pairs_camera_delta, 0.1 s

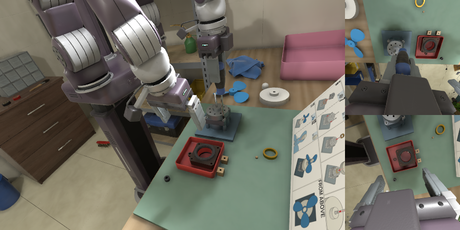R 24 12 468, 37 60 71, 82 15 -55, 94. L 135 -118 549, 24 79 57, -58 58 -57, 29. Base. Camera 497, -24 -79 -57

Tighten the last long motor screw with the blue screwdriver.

R: position x=+1 y=+0 z=+0 | L: position x=+2 y=+2 z=+2 rotation rx=+2.1 ry=+5.5 rz=+4.6 grip=-28 | base forward=+0 left=+0 turn_left=+0.0
